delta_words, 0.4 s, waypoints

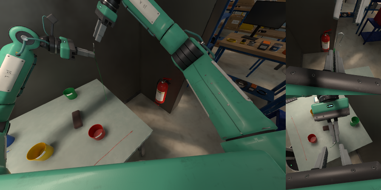R -207 149 485, -57 79 -23, -49 -10 87, 30. L -259 225 473, 73 50 47, 50 7 -86, 3. Base. Camera 1513, 0 75 66, 100 0 0

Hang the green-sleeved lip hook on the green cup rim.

R left 1 tipaway 0 L left 1 tipaway 0 open 1 B499500579
